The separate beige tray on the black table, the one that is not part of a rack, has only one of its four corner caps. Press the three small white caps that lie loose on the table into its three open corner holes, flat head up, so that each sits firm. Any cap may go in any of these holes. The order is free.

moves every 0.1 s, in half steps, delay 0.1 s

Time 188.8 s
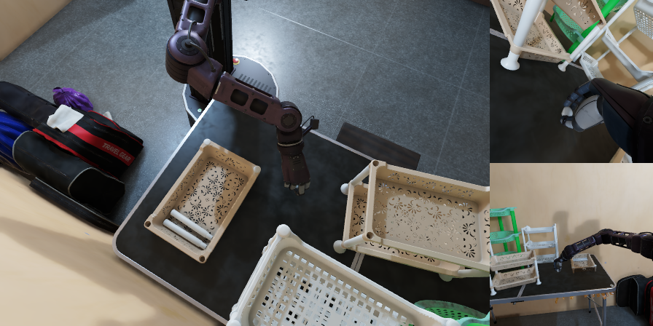C567 R532677309503599487528487405015t513525605i521552605m505554605r491534551l482534546e465618365

R415480447490514497500t501505498
R415480447492514498500t501504499
R415478447492514498500
R417478447490514499500
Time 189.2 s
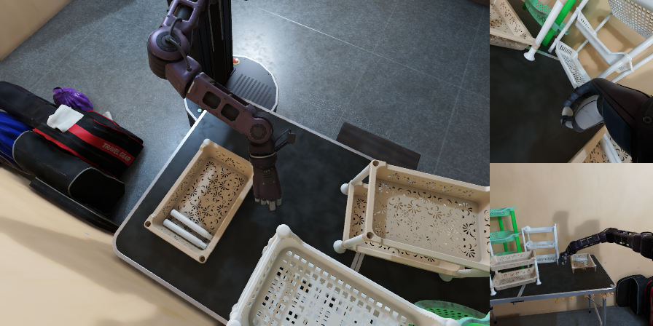C567 R513673297503598481517481403015t513525604i521552605m505554605r491534551l482534546e455618367

R417478447490514499500t500506498i499496499
R417480447490514497500
R419480448490514497500r500501499
R418478445490514499500t501506499m500498499
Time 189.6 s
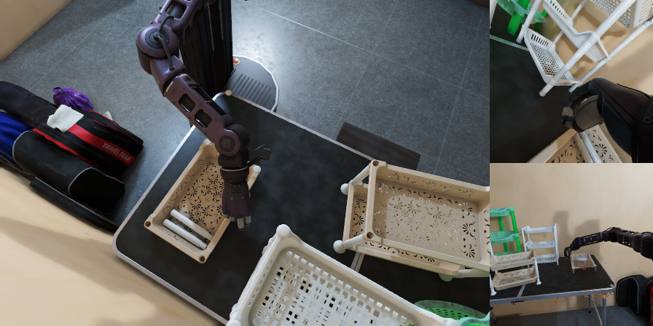C567 R495668284503597474507474404015t512525604i520552605m505554605r491534551l482534546e449618369

R418480445492514500500l500500499
R419486448492514498500
R433502452490514497500
R448516456490512499500
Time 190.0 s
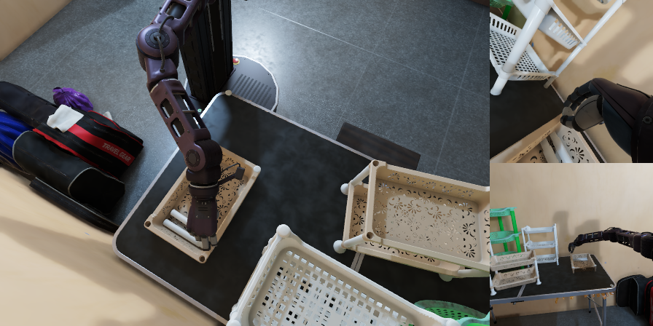C567 R477665272501595468496469405015t513525604i520552605m505554605r491535550l482534545e449618369

R466524467494510500500
R483524480496508499500
R494516492
R500504500498502501500
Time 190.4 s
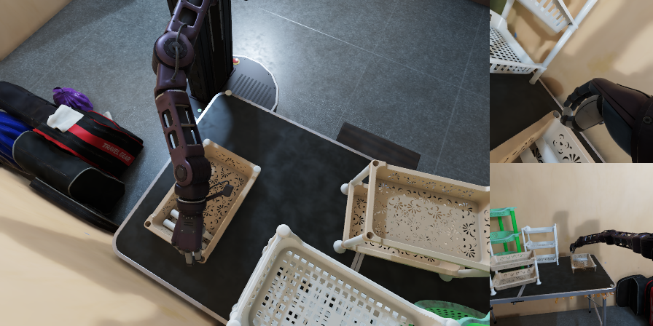C567 R471670265500594465490465407015t513525604i520552605m505554605r491535550l482534545e457621367

hold
R501498504
hold
R503500503
R508502502
